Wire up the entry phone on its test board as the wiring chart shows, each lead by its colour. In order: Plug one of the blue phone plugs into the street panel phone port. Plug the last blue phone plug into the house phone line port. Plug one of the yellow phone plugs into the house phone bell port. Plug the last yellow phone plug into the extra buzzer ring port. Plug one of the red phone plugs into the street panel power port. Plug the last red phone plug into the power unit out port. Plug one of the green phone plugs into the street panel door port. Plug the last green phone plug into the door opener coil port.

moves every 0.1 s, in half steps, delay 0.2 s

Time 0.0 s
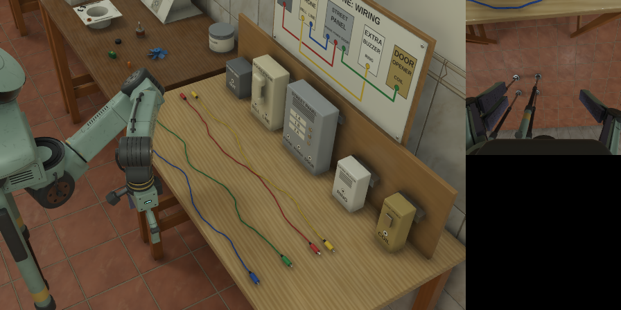C543 R450776480500600500544500410120e441736568

hold
B502498501
B507492502
B515484505
B522477507
B528470509
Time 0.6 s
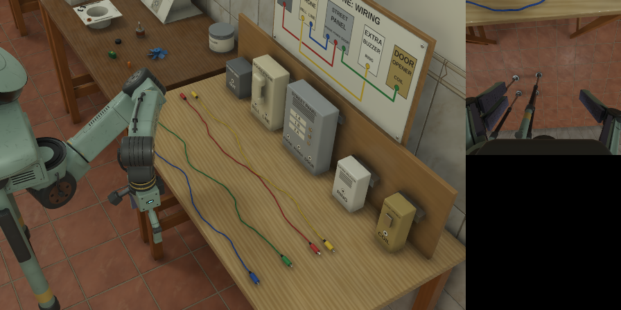C543 R454776480500600500545500411120e445736567

B532466510
B534463511
B535462511
B535462512
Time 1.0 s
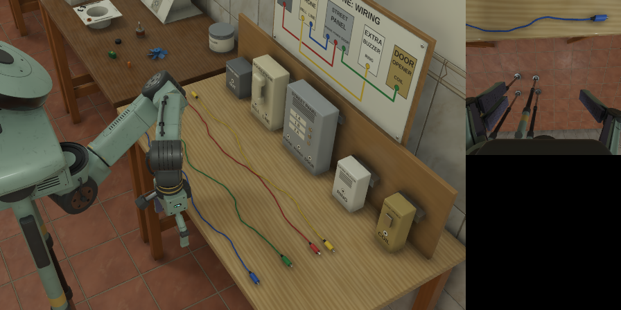C543 R473776476500600500547500412120e461736564

B533465511
B530469510
B524474508
B518480506
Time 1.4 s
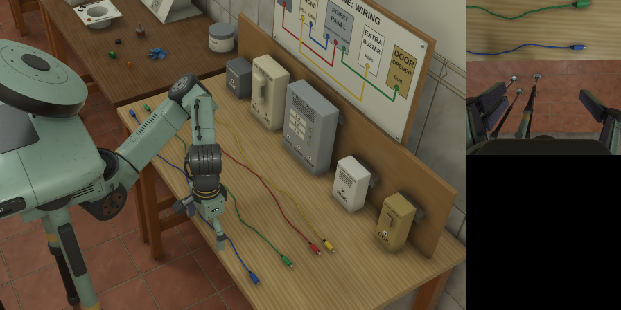C543 R493776474500600500550500414120e478736561

B511488503
hold
hold
hold
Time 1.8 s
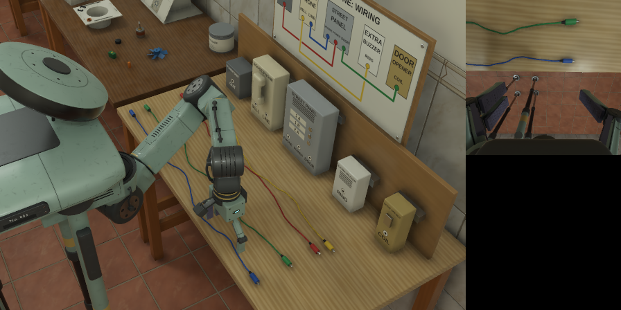C543 R501776473500600500551500414120e485736559

hold
hold
R504504497501512498460
R506510497500524496460
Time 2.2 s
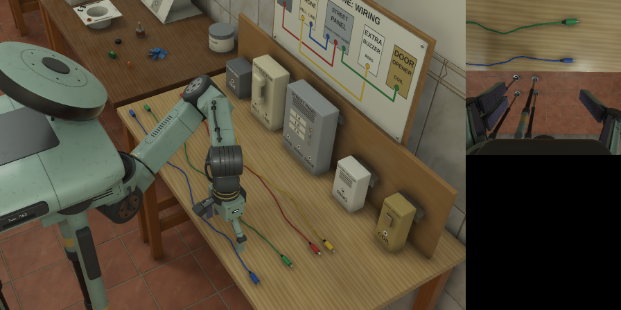C543 R500776473500600500551500414120e484736559

R512516495501536494460
R515520494500546491460
R516522493501550489460
R516522493501552489460
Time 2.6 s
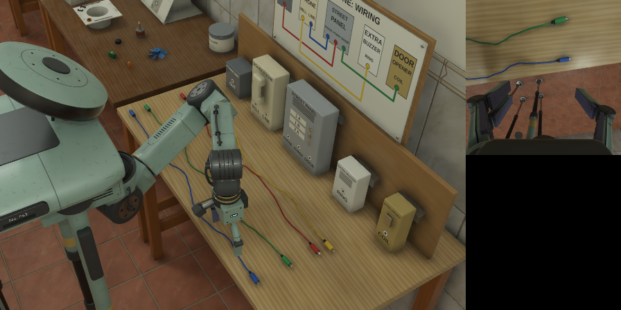C543 R503779472505600500527499404101e489742559

R518522492501554489460e512524500
R518522492501552489460e497504505
R516522493501552489460e498508503
R516522493501552489466e506526506
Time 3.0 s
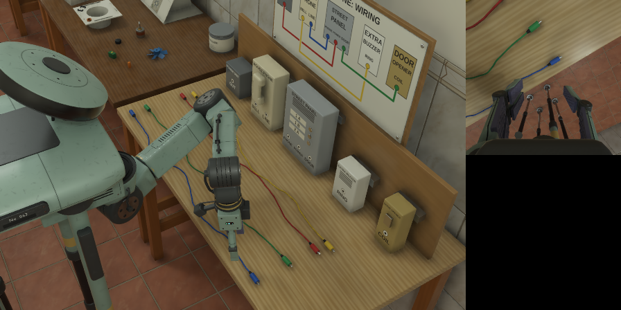C543 R506784470512599498488499401064e491747559

R517522494501554489500e511540504
R516522493501554489500e500522509
R517522491501556489500e490506513
R516520493501552489500e495514509
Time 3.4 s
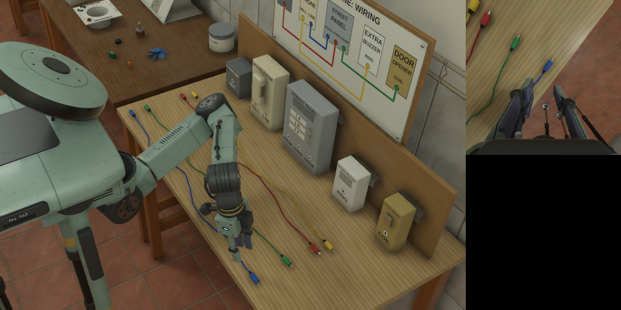C543 R510789469518598493450503414030e492752560

R516520493500550491500e502532508
R516520493500548491500
R512516495501538494500
R506512497500526496500
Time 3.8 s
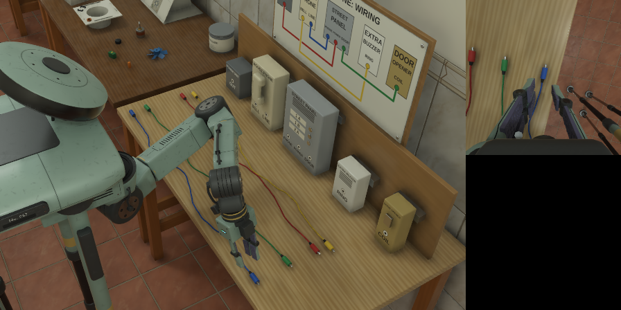C543 R513794467521597486421508439030e492758562

hold
R500502500501504498500
hold
hold
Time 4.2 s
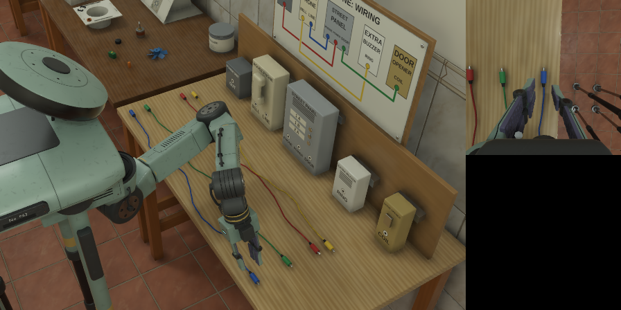C543 R514795467521596484415510449030e492761563

R504512497500500500492
R506526494
R508532493
R508532493
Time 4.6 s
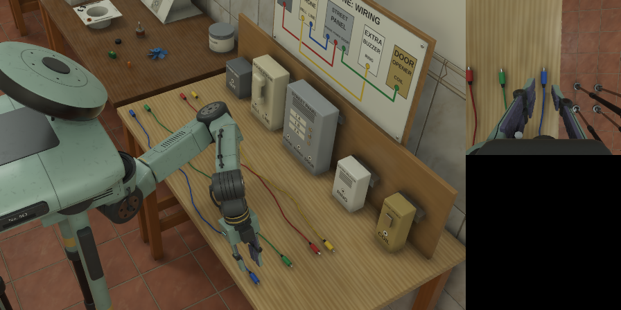C543 R515798466521597485415511449025e493762562

R506526494
R505522496
R504520497
R504518497
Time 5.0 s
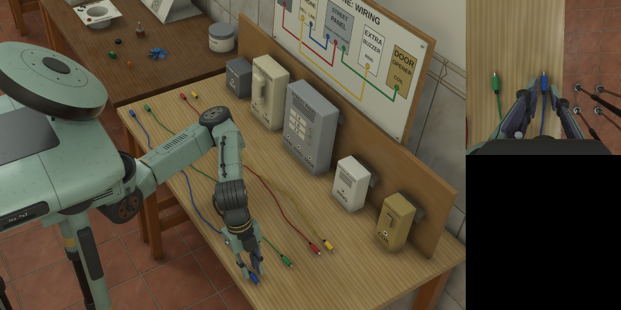C543 R516804465521597485415510449022e494765562

hold
R501504498
R501504498500500500478
hold
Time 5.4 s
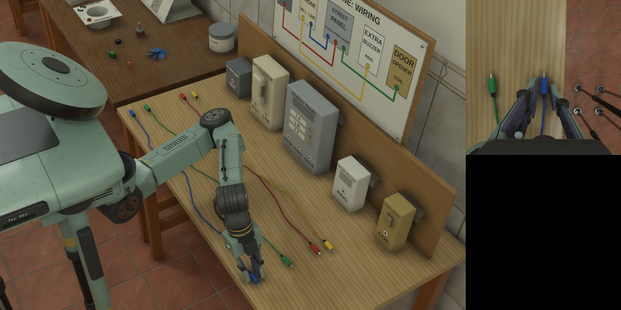C543 R517806465521597485415511449022e494766562

hold
R500504500
hold
hold
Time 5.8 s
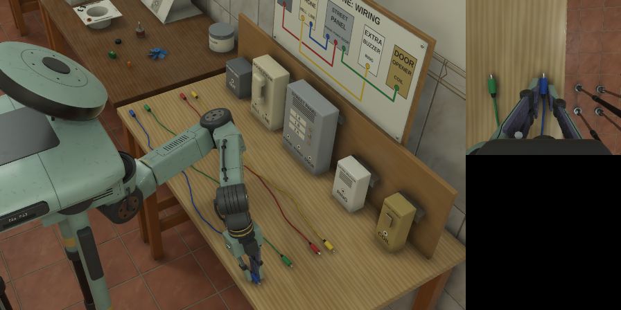C543 R517806464521596485415511449013e494766562

hold
hold
R498476499499490502500
R499450506497478501500e494462499
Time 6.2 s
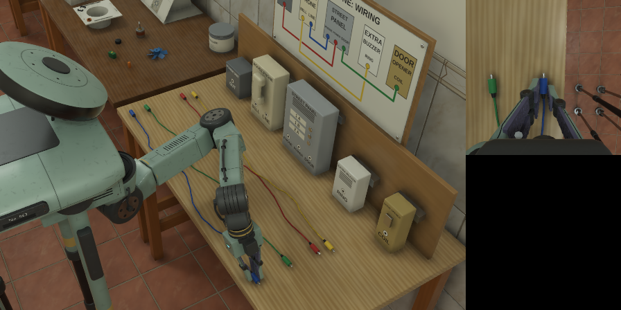C543 R517806465522596485415511449013e494766562

R504440541497464501500
R510450581497454501500
R514470611495450502500
R514488627497450501500
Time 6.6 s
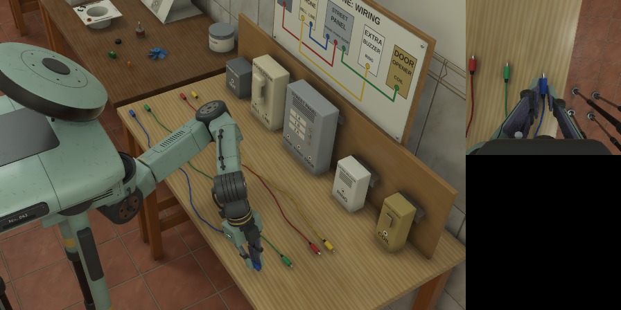C543 R518795473524596488430509430013e488760566

R514494634497450501500e403516572
R515496637497450501500e399512562
R514496634497452501500e388486552
R514496639499450502500e386476544
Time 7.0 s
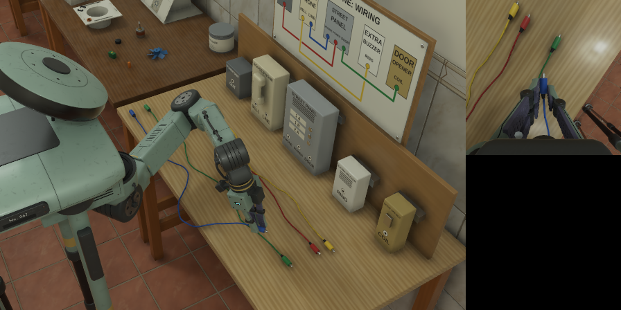C543 R521793505527596495464505407013e468763582

R515494637499450502500e405490531
R515496632497452501500e420508524
R515496637497450501500e428506517
R513496636498450499500
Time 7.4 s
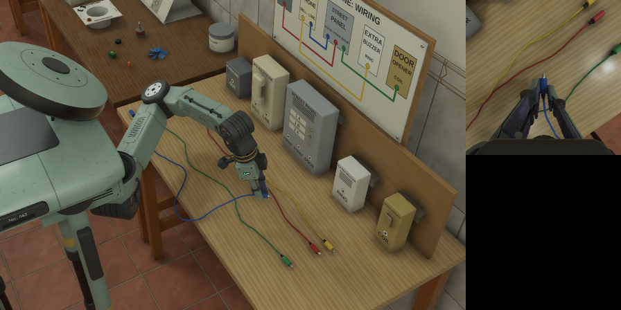C543 R524792530527596502495503400013e446762589

R513496636500450500500
R514496631499452502500
R515496628497454501500e474494501
R517498613498460499500e487490499
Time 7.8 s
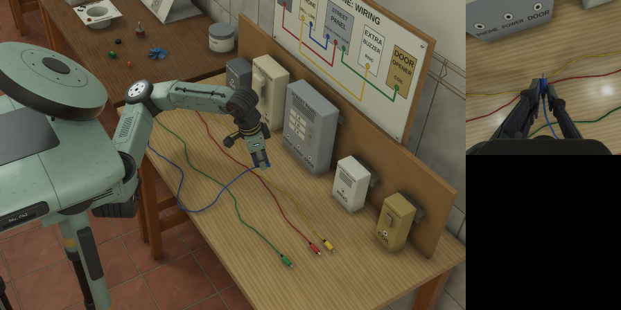C543 R526791560524597509532501405013e435763591

R526504585500472500500
R535512556503484499500
R540516534503494499500
R537514523
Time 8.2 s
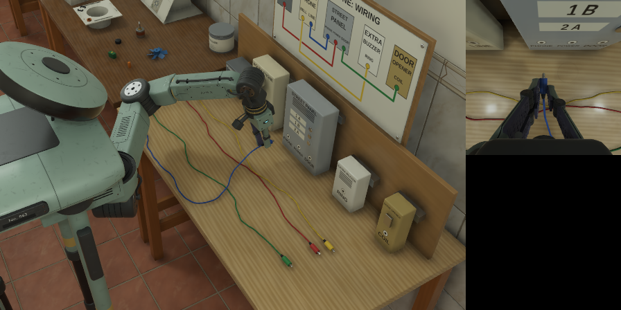C543 R531792579521597512552500414013e435763591

R525508509
hold
hold
hold
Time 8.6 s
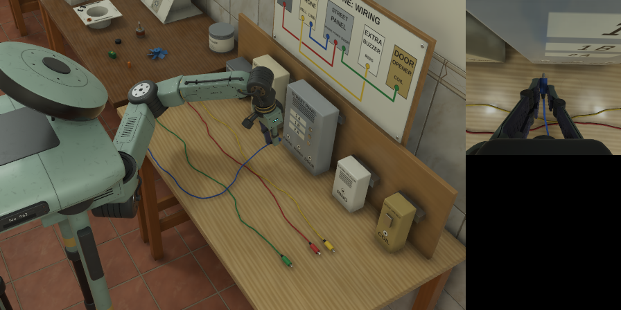C543 R536794582521597513552500415013e439763591

R511502504500502500500
R520502509
R520502509
R517500507
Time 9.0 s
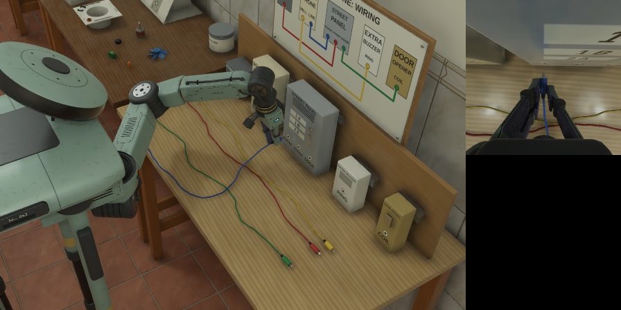C543 R539794583521597513552500414013e441764590

R515500506e508494498
R514500508e511492497
R511498509e508496498
R514500508e505500498
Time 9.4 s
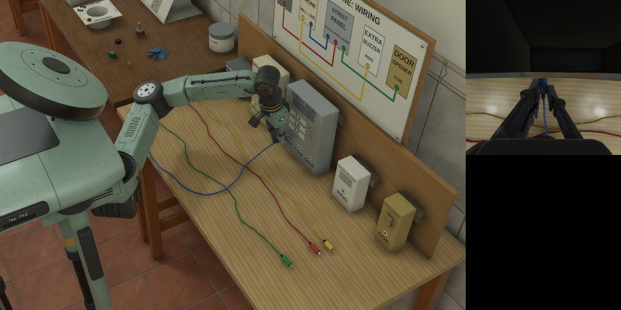C543 R542794584521597513552500414013e444763590

R517500510
R519500511
hold
hold
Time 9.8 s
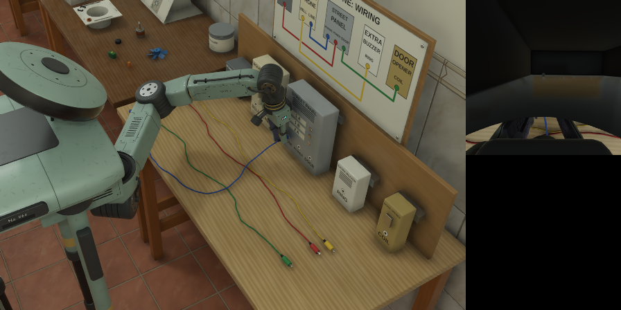C543 R543794586520597512552500414013e446762589

R507502504
R503502502
R500502500500502496500
R498500499
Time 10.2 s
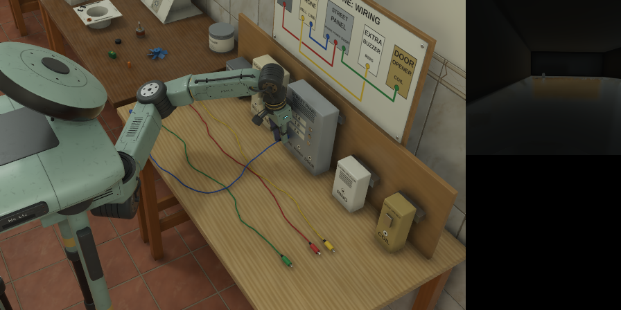C543 R543794586520597513552501414013e446762589

R498500499
hold
hold
R498500499500500500517
hold
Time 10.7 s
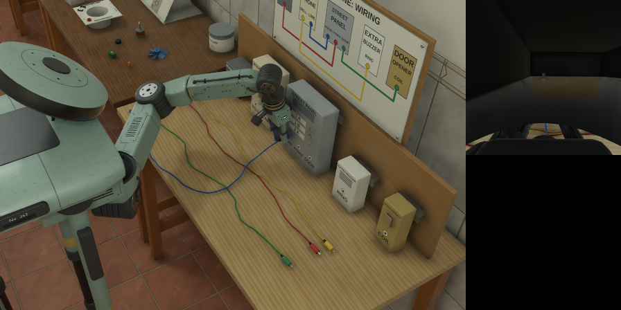C543 R543794586522597512551500414013e445763590

hold
hold
hold
hold
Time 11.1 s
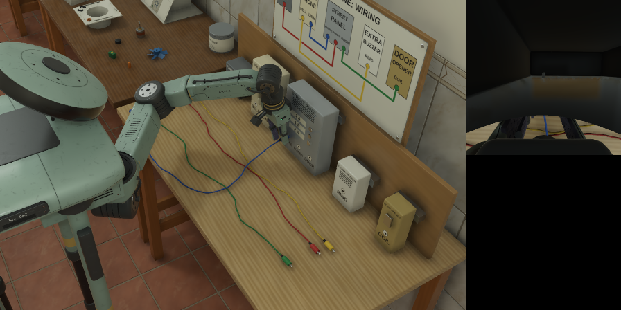C543 R543794585522597512551500414030e444763590

R491492495
R476476486
R448468491500490500500
R415474512501476503500e433478506
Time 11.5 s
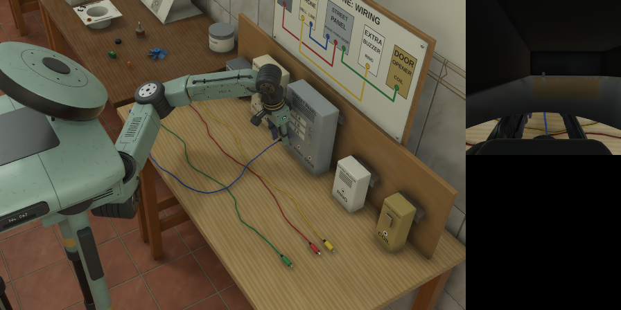C543 R542793585522597512551500414030e443762590

R396488531500464504500e403458501
R383496542500458504500e390462496
R379502549500454504500e392480492
R381502548500454504500e392468481
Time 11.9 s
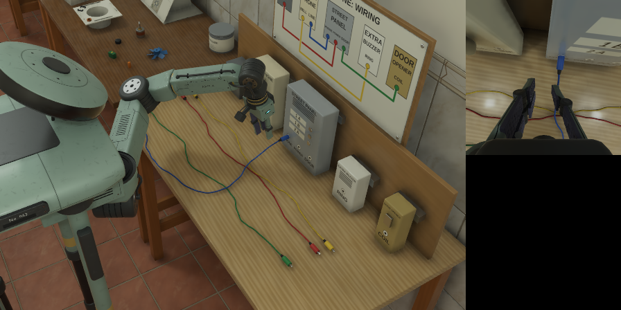C543 R523788588518597517567501426030e424756590

R381502548500452504500e397460472
R381500548500454504500e406476471
R380502550500454504500e411494471
R379504549500454504500e416500469
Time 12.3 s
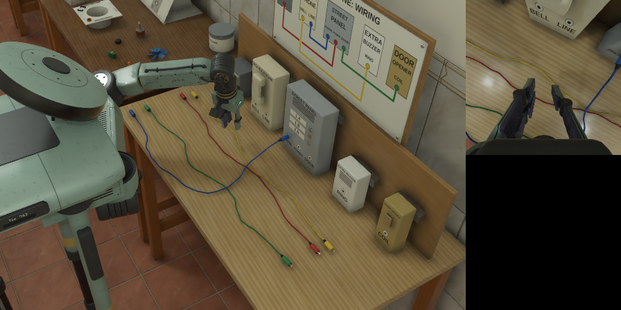C543 R497789598509597522588503452030e402750585

R382502546500454504500e425500467
R381502548500454504500e425500462
R381502548499454506500e432488457
R381502548500454504500e438466447
